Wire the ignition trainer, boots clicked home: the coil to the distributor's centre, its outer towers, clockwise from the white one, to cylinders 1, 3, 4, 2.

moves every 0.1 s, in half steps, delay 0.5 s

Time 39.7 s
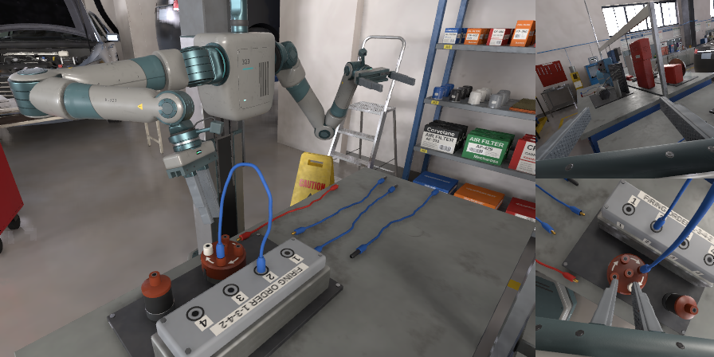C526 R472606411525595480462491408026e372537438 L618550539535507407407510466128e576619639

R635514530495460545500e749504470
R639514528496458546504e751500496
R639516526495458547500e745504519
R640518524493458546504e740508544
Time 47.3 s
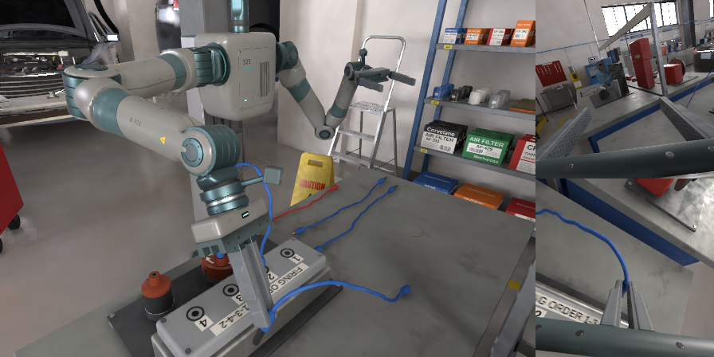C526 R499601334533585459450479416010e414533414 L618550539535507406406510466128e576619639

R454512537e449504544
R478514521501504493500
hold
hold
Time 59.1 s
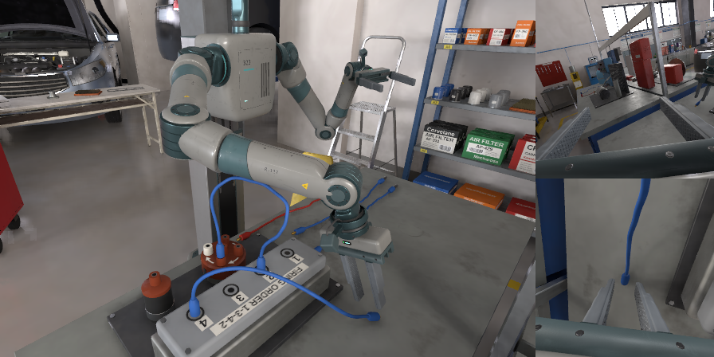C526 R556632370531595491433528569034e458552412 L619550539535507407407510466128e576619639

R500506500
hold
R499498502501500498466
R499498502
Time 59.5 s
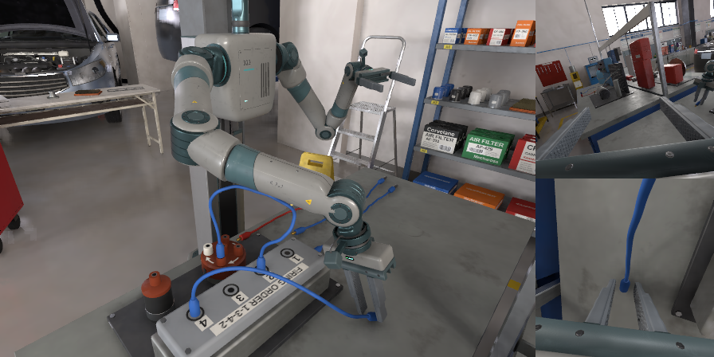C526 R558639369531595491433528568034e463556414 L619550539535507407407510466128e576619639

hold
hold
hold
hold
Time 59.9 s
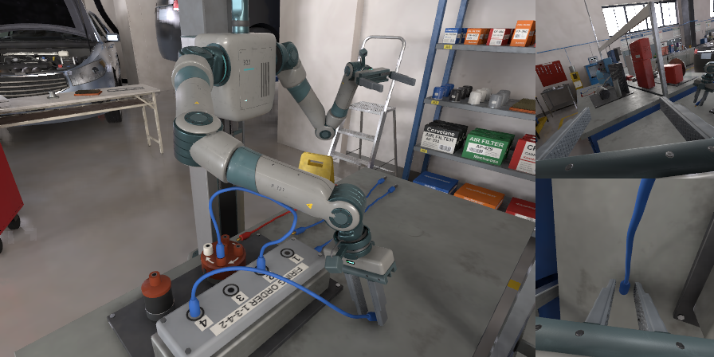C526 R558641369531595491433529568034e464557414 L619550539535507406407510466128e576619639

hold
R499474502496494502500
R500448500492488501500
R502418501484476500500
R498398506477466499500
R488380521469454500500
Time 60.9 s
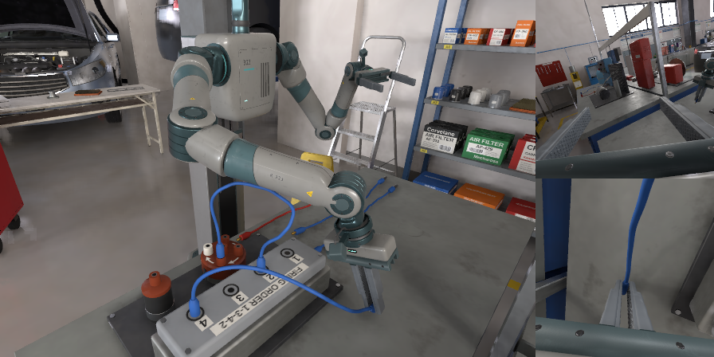C526 R558632369532594488427532561011e462554413 L619550539535507406406510466128e576619639

R405422588460438501500
R397436592460438501500
R392446595462436502500
R389454595462436502500
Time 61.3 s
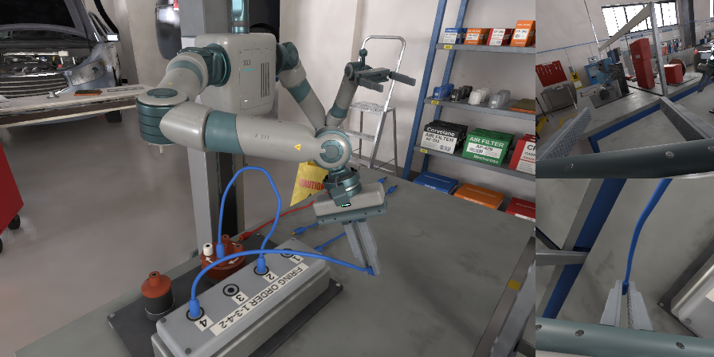C526 R554611375537591479413542527011e449544410 L619550539535507406406510466128e576619639

R385462594462436502500
R380472588460438501500
R373482577460438501500
R368502555460438501500
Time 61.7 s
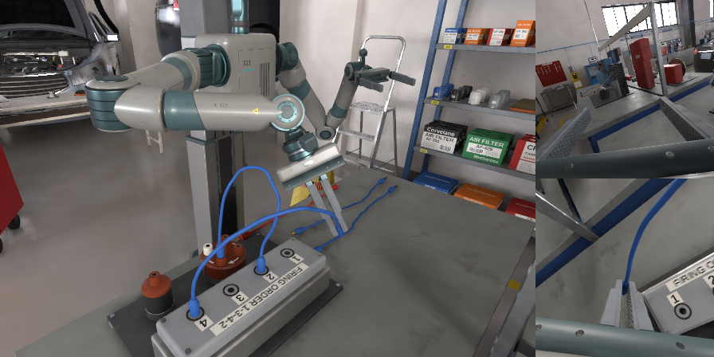C526 R538598389545585472411542484011e425538412 L619550539535507406406510466128e577619639

R369524528462438502500
R382548496463440501500
R398564473465444502500e407482579
R417570463466450501500e442486556
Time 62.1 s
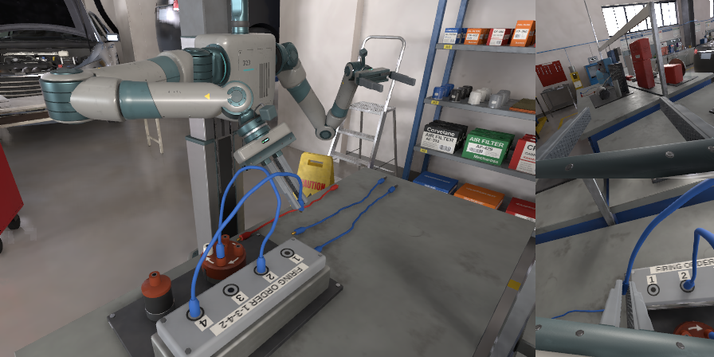C526 R518592404555579471424532444011e400536419 L619550539535507406406510466128e577619639

R434570464470456502500e465490533
R452558474479470501500
R471544484487484500500
R487526494
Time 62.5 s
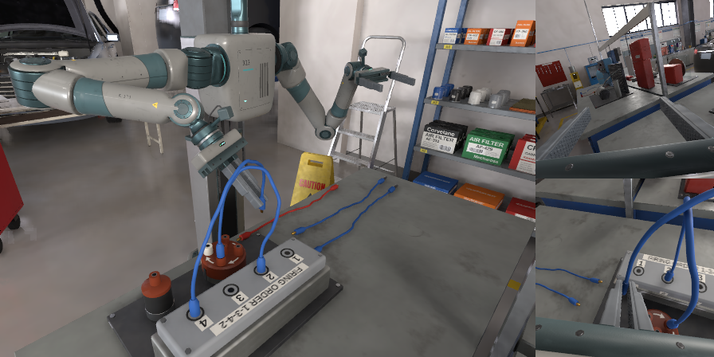C526 R497597408564573475449516415011e374532436 L618550539535507406406510466128e577619639

R496510499497498500500
hold
hold
hold
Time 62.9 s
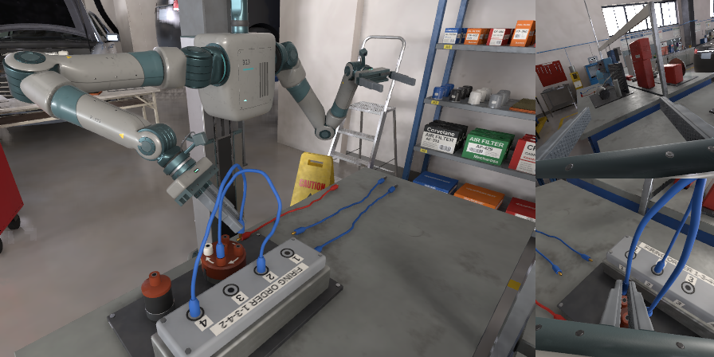C526 R487608402569570480471502404011e366530444 L619550539535507406406510466128e576619639

hold
R499498504
R499502504497500497500
R498506506497500495500
R499510504
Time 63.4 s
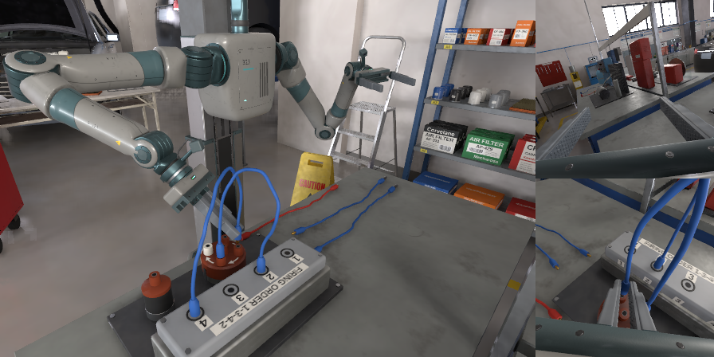C526 R485611402569569480472500404016e366530444 L619550539535507406406510466128e576619639

R499512504
R500512503
R500512503
R499512502
R499512502
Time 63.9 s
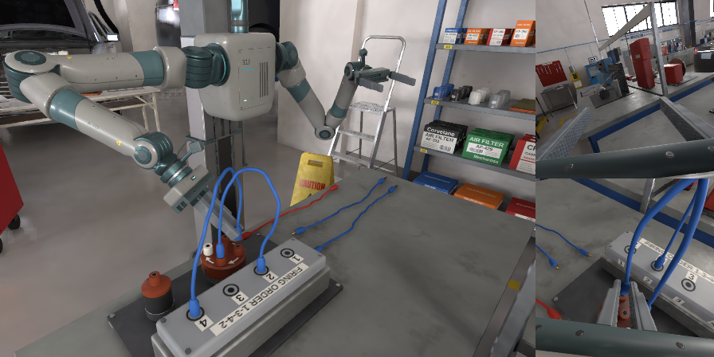C526 R485611402570568479472499404016e366530444 L619550539535507406406510466128e576619639

R497514503
R497518503
R497518503
R497520503
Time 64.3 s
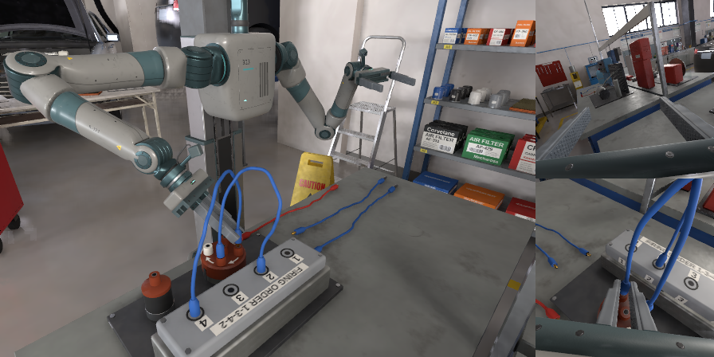C526 R486614402571567479472499404017e366531443 L619550539535507407407510466128e576619639

R499522502
R499526502
R499524502502500501500
R499528502
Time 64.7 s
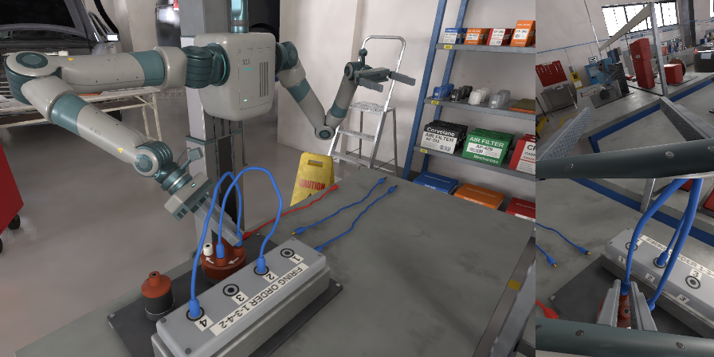C526 R486615402571567479472499404017e367531443 L619550539535507406407510466128e576619639

R499534502
R500500500502500501500
hold
hold
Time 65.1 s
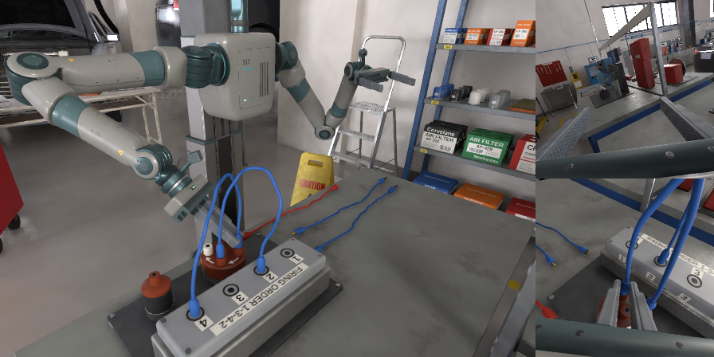C526 R486617402572566478472499404017e367531442 L619550539535507406406510466128e576619639

hold
hold
R499498502
hold
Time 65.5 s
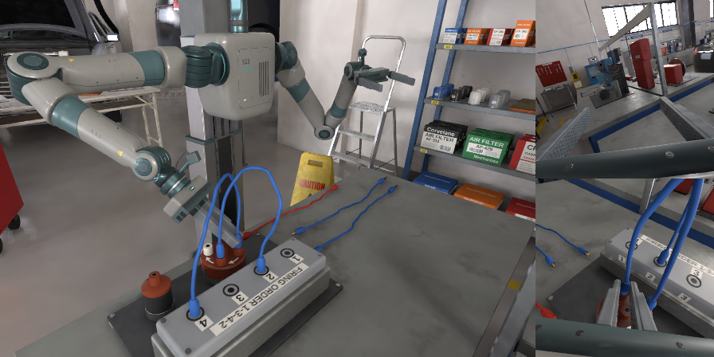C526 R485617402573564478472499404017e367531442 L618550540535507406407510466128e576619639

hold
hold
hold
hold
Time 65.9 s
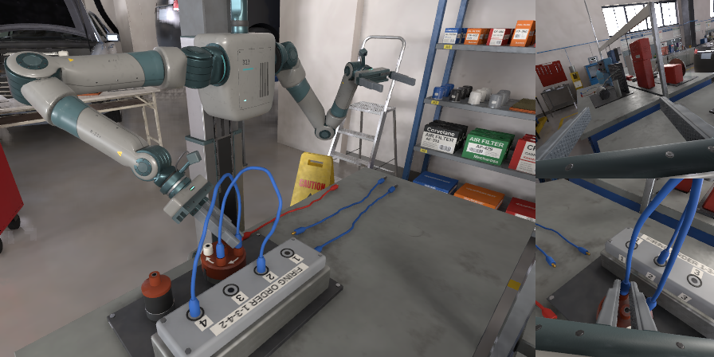C526 R485617402573565478472499404017e367531442 L619550539535507407407510466128e576619639

hold
hold
R499498502500500500510
R499498502500500500509
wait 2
R497496503
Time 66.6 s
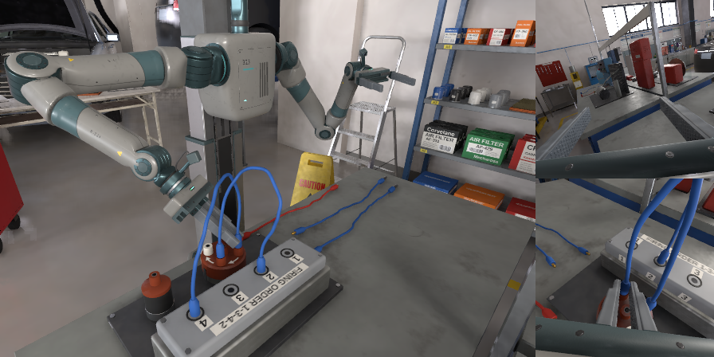C526 R485617402573565478472499404017e367531443 L619550539535507407407510466128e576619639

R485486506502500510500
R470474509504500521500
R452458515508500532500
R440448520510500542500
R440442526506494543500
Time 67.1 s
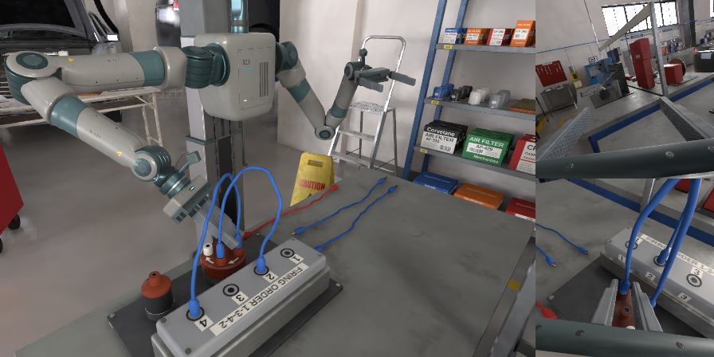C526 R485617402573565478472500404026e367531443 L619550539535507406407510466128e576619639

R453442529499484546500
R486448545492474548500
R521454563489466555500
R546462579486464561500
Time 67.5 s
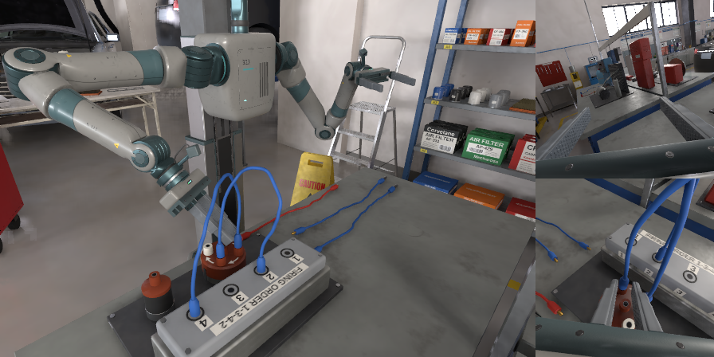C526 R481613403566572480472499404026e365528445 L619550539535507407407510466128e576619639

R557466585484462564500
R559478586484462564500
R557492585484462561506e717562380
R551518583484462561500e733552398
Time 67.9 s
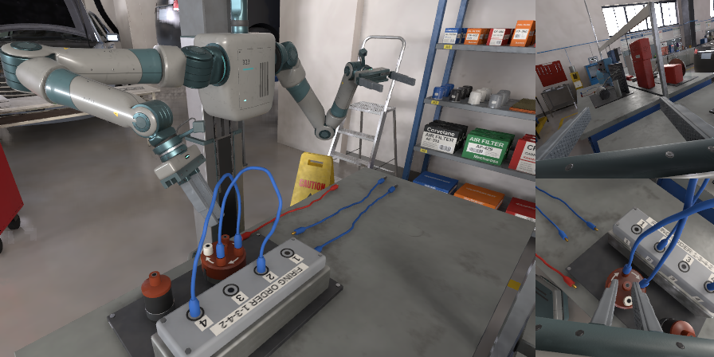C526 R473604408547587484480493402026e364525446 L618550539535507407407510466128e576619639

R545542581482462563507e743544420
R535560577483462566500e746532442
R528570577484460564505e747518469
R514576571484462564500e733506489
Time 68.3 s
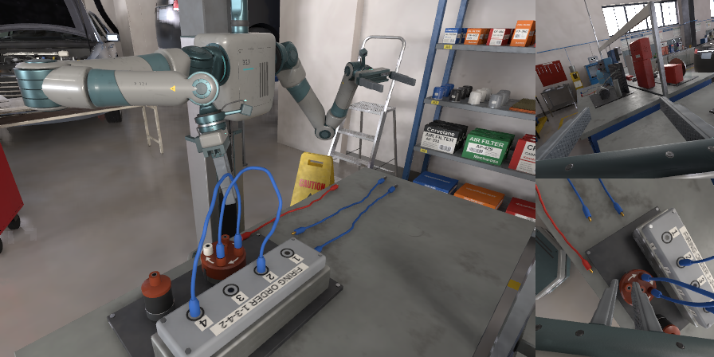C526 R481599421517597484506483402026e385534427 L619550539535507407407510466128e576619639

R505578563484462561500e727494510
R495576545486466555500e697492524
R490570525488470547500e664492533
R485560509491478536500e621492532
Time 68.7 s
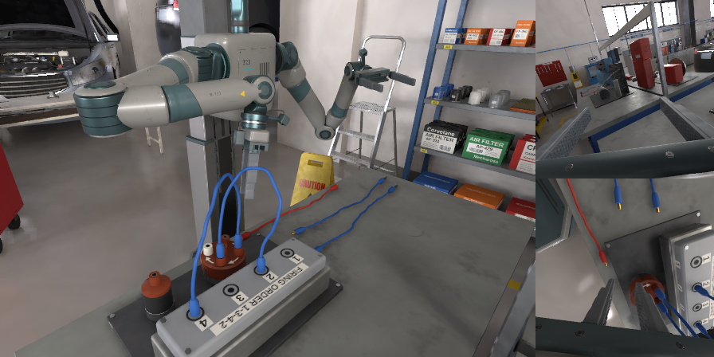C526 R489605435485596475534481408037e424542412 L619550539535507407407510466128e576619639

R486550499494484526503e585492525
R490534497497490516500e553494517
Re525500510
hold
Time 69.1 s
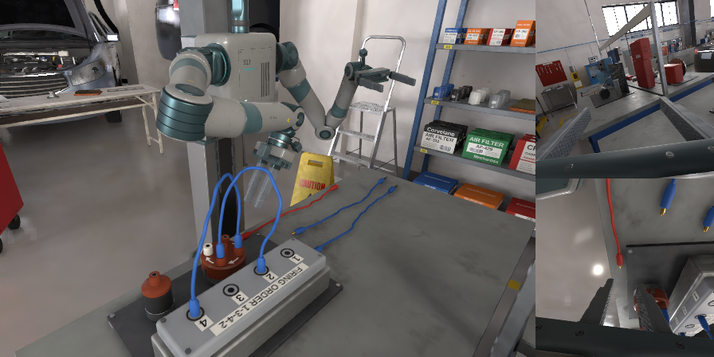C526 R492618445459582460559491420042e463542412 L619550539535507407407510466128e576619639

hold
hold
hold
hold
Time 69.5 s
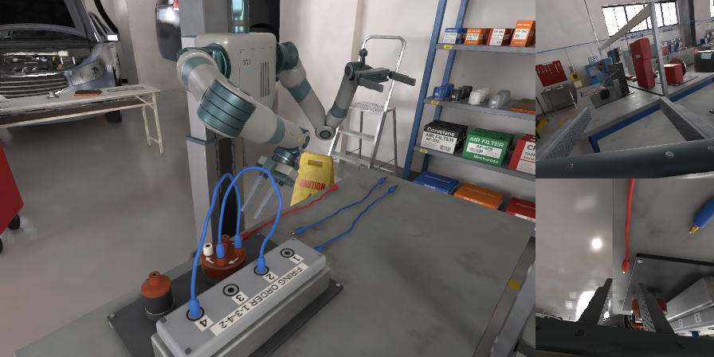C526 R490628446450572452569499427045e480541416 L619550539535507407407510466128e576619639

hold
R498500499
hold
hold
R497500500
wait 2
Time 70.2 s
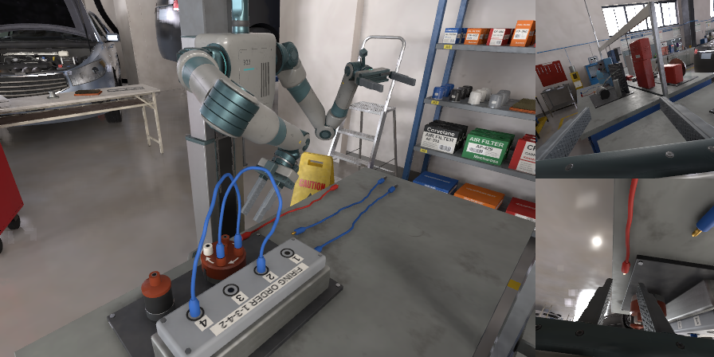C526 R490628446449571451569500428045e481541417 L619550539535507406406510466128e576619639

hold
R493510496500500500495
R485522493501500498490
R477538487
R476546485503500497497
R479546488
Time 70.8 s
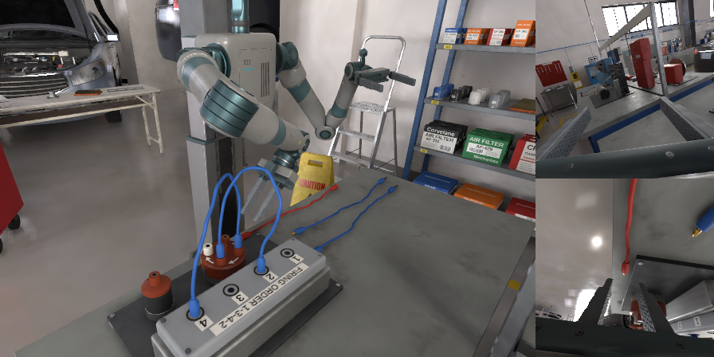C526 R489629446449571451569500428045e481541417 L619550539535507406406510466128e576619639

R485536493
R486522501
R483510512
R480502518
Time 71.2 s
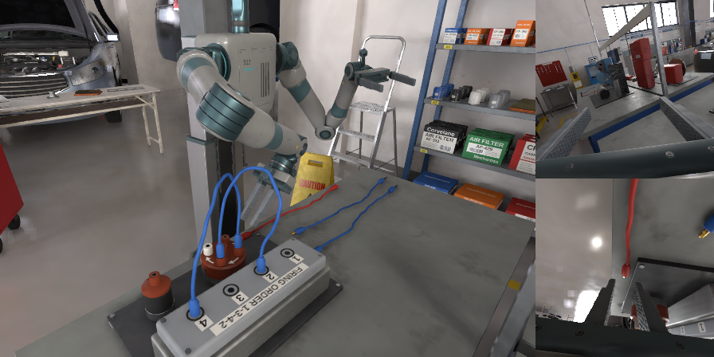C526 R487633444450572452569500428032e479543416 L619550539535507406406510466128e576619639

R479500519
R488500511
R499504502
R505508494
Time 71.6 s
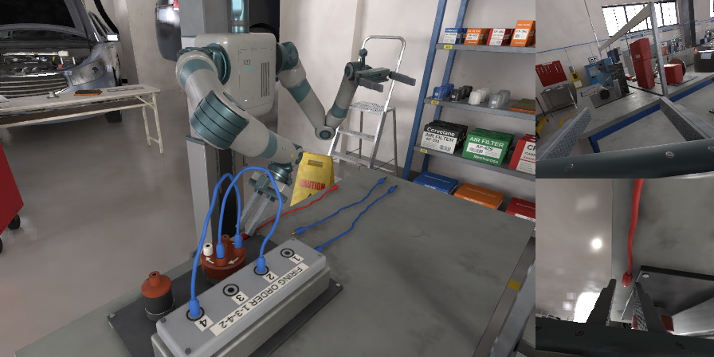C526 R485639443450572452569500428032e476547416 L619550539535507406406510466128e576619639

R505514494
R503516497
R497516500
hold
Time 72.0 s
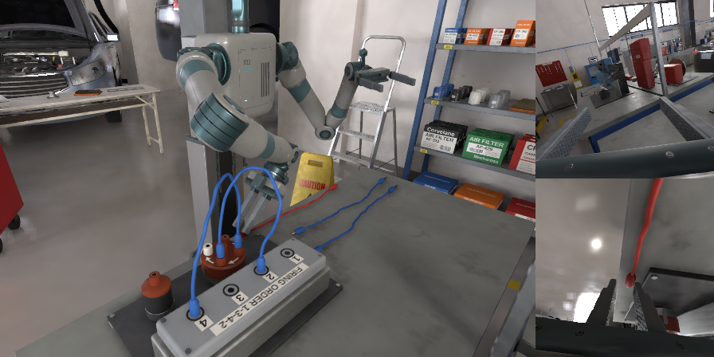C526 R482639446451573452569500428032e476549416 L619550539535507406406510466128e576619639

hold
hold
R500498500500500500468
hold
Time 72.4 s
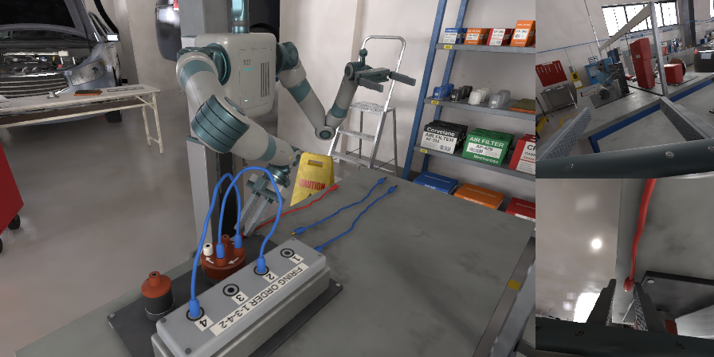C526 R483641445450572452569500428032e476549416 L619550539535507406406510466128e576619639

hold
hold
hold
hold
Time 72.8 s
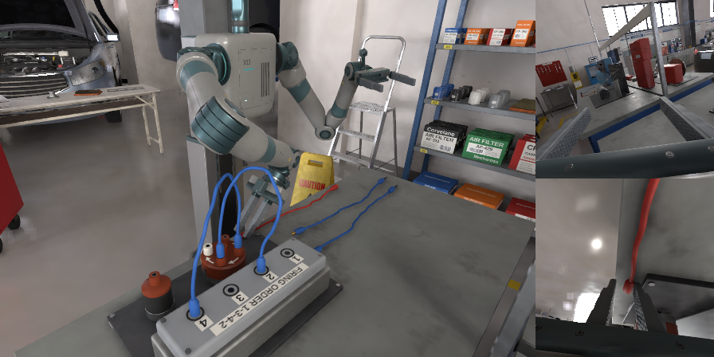C526 R483642445450573452569500428032e476550416 L619550539535507406406510466128e576619639

R499482502502502494500
R498464499504506488500
R499450494508510478500e438444475
R501444486512514469500
R506440471517518457500
R507436457520522447500
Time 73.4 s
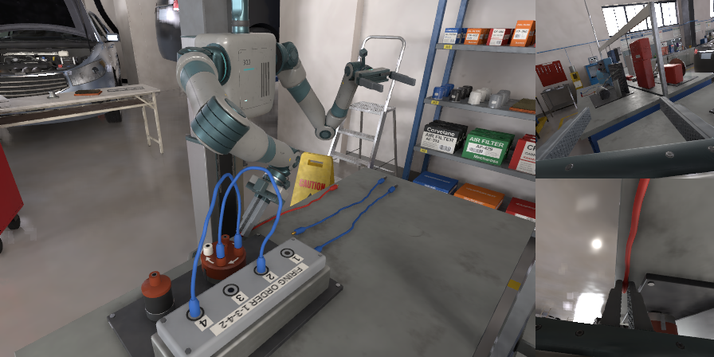C526 R483642445450572452569500428011e476550416 L619550539535507406406510466128e576619639

R507436447522524441500
R504434444524524439500
R495432447524524439500
R483428455522524441500
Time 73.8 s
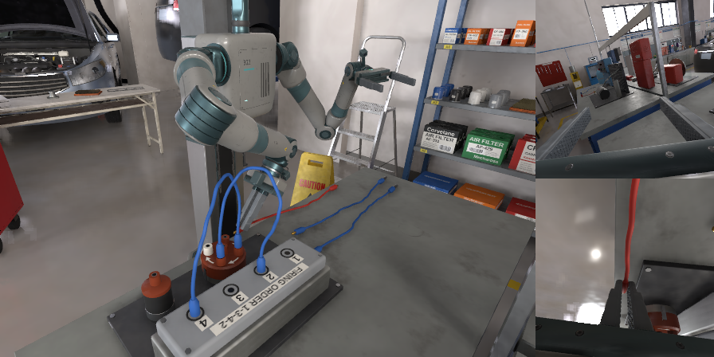C526 R484635444456579458565496424011e467543413 L619550539535507406406510466128e576619639

R469432462522524441500
R462440464521524442500
R465452454521524442500
R472462439522526441500
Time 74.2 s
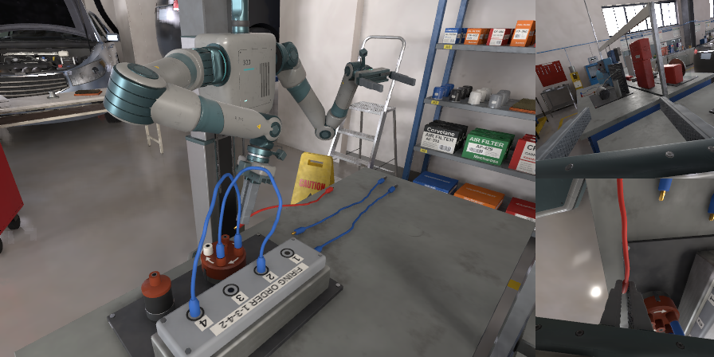C526 R485625435480594474551487415011e431532411 L619550539535507406406510466128e576619639

R483470426522526441500
R489476422522526438500e405540595
R492484421521526440500e426544581
R492490424520524441500
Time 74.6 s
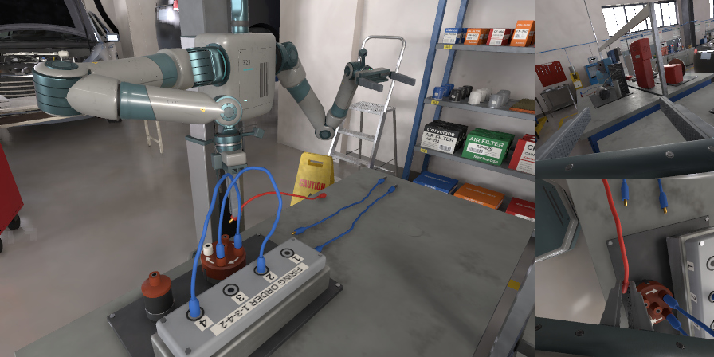C526 R481614428511599488534485407011e390533424 L619550539535507406406510466128e576619639

R492500434518522450500
R492508447513518462500
R495514465507512475500
R497516482
